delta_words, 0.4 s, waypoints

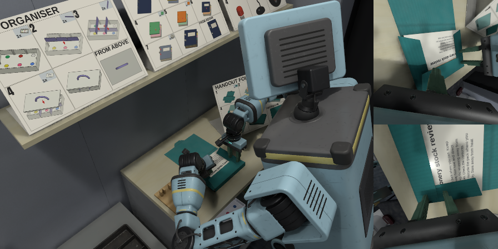R 162 1027 990, 5 100 -5, -70 7 71, 36. L 39 995 881, 38 80 47, 83 -52 21, 0. Base. Camera 1063, -4 63 77, 100 6 0

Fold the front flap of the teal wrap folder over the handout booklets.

R down 2 tipaway 0 L right 5 near 9 tipaway 10 cw 12 tipleft 6 open 1 B500500500
